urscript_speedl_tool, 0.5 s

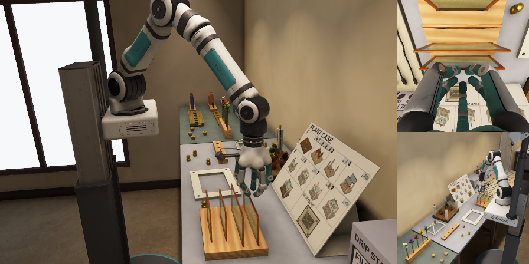R 144 460 819, 0 100 1, 77 0 64, 24, tips 0 -20 147, 19 -6 146, 11 16 146, -12 16 147, -19 -6 147. Base. Camera 1430, -1 31 95, 100 5 0

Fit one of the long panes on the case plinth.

speedl(in_tool([-0.004, -0.002, 0.076, 0.01, -0.01, -0.02]), a=5)
rq_move(223)
set_thumb([0.000, 0.008, 0.000])
set_index([-0.007, 0.002, 0.000])
set_middle([-0.005, -0.004, -0.001])
set_ring([0.005, -0.006, 0.000])
set_little([0.007, 0.002, 0.000])
set_base([0.000, 0.000, 0.000])
